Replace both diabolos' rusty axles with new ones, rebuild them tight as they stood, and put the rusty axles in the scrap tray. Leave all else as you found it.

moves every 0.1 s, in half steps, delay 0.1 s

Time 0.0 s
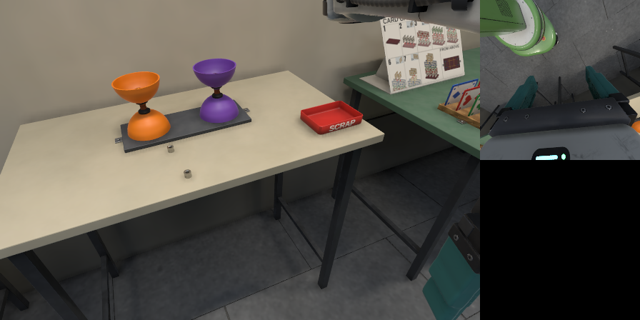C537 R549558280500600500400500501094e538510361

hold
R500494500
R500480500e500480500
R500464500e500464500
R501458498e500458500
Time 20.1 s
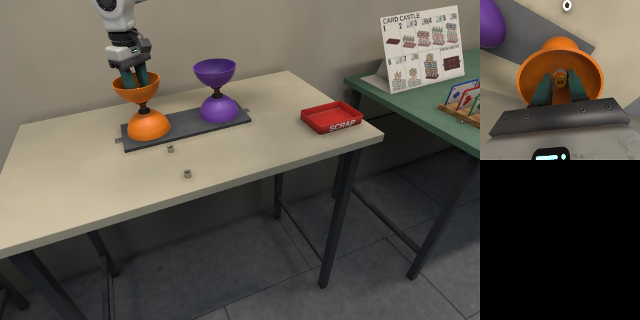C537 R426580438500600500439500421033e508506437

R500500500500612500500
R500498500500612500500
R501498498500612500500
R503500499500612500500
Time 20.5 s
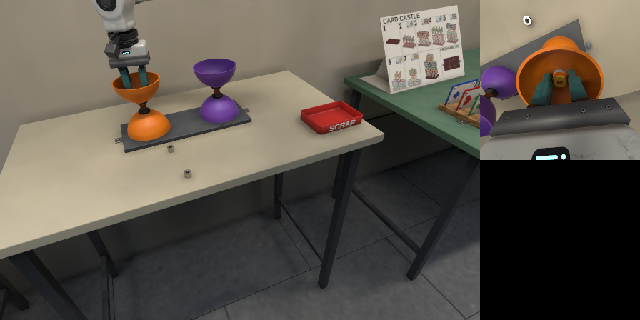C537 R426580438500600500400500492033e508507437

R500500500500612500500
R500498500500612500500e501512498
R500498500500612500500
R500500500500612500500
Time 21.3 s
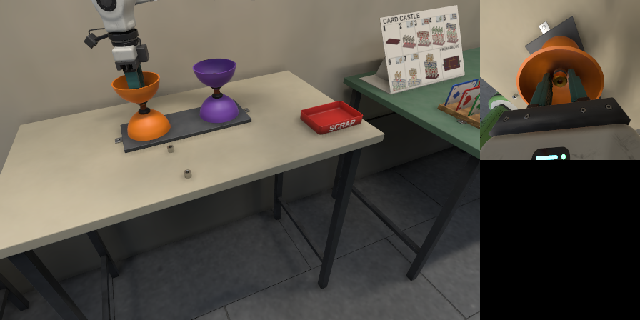C537 R426580438500600500501500600033e508510437

R500500500500612500500
R500500500500612500500
R500500500500612500500e502514496
R501500498501612498500
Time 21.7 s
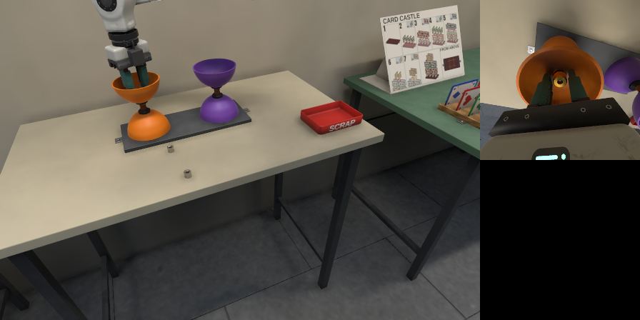C537 R426580438500600500575500566033e508511436

R503500499501612498500
R500498500500612500500
R500498500500612500500
R500500500500612500500
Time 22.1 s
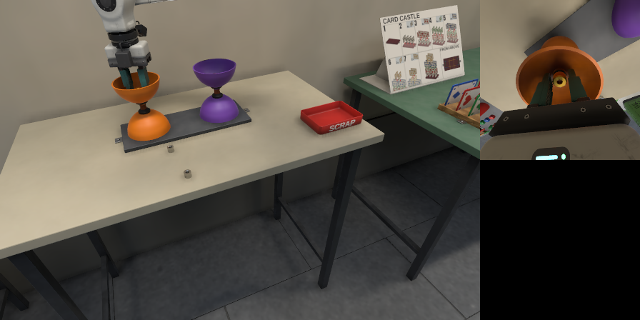C537 R426580438500600500599500489033e509513436

R500500500500612500500
R500498500500612500500
R501498498500612500500
R501500498500604500500e501520494
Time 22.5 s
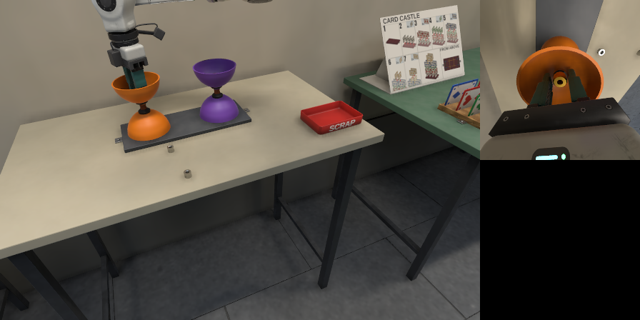C537 R426580438500600500559500419033e509515435

R500500500500566500500
R500500500500524500500
R500500500500504500500
R500500500500500500467
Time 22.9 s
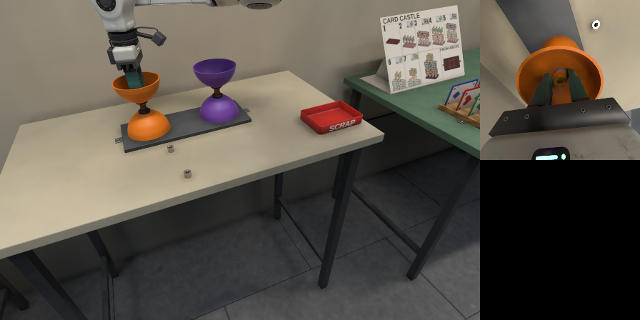C537 R426580438500600500513500401033e509517434

hold
hold
hold
hold
hold
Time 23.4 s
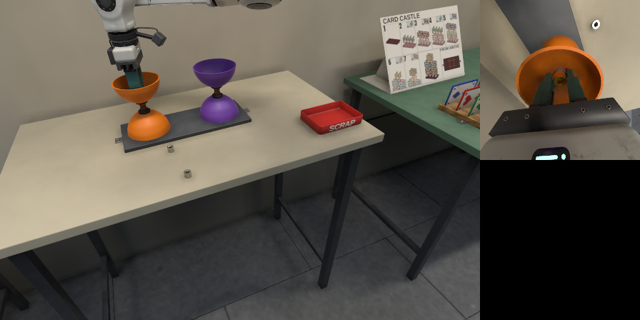C537 R426580438500600500512500401026e509517434

R501498498500492500500
R501498498500454500500
R503498499500412500500
R503498499500392500500
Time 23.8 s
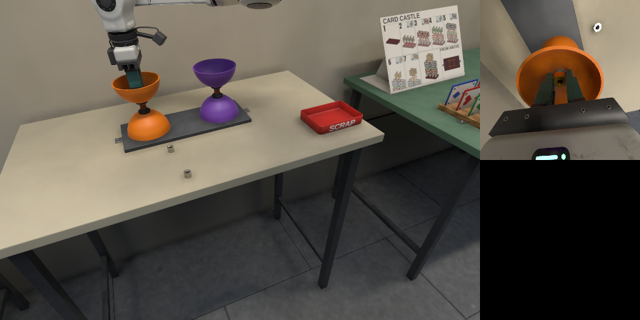C537 R426580438500600500526500404025e509517435

R500498500500388500500
R500498500500388500500
R501498498500388500500
R500498500500388500500
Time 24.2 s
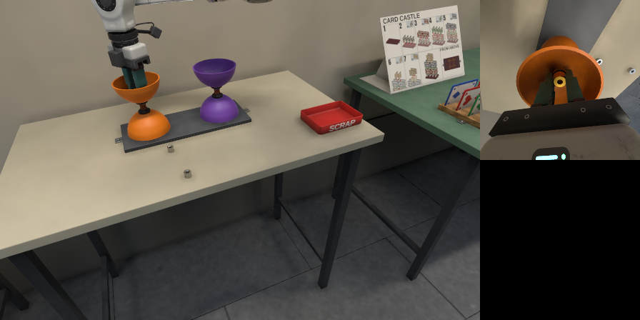C537 R426580438500600500588500453025e509514435

R500498500500386500500
R500498500500388500500
R500498500500388500500
R500498500500388500500
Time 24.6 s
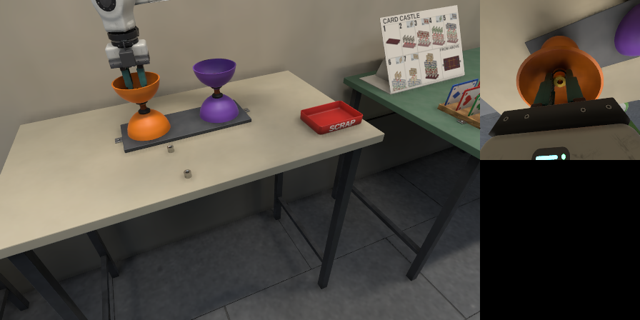C537 R426580438500600500594500534025e508512436

R500498500500388500500
R500498500499388502500
R500498500499386502500
R500498500500386500500
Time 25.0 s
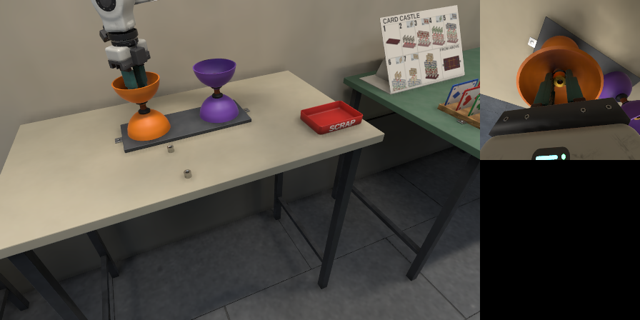C537 R426580438500600500539500592025e508510436

R500498500500388500500
R501498498499388502500e499500502
R501498498500388500500
R501498498500388500500
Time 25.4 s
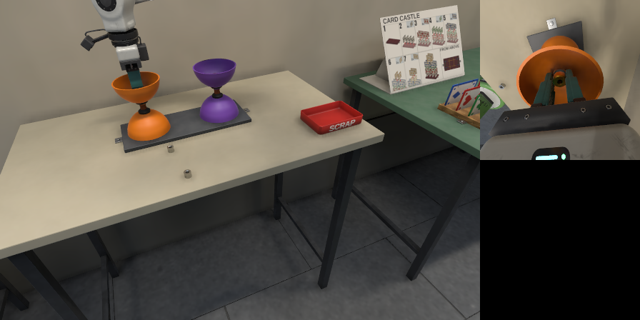C537 R426580438500600500457500590025e508508437

R501498498500388500500
R501498498500388500500
R501498498500388500500
R501498498500386500500
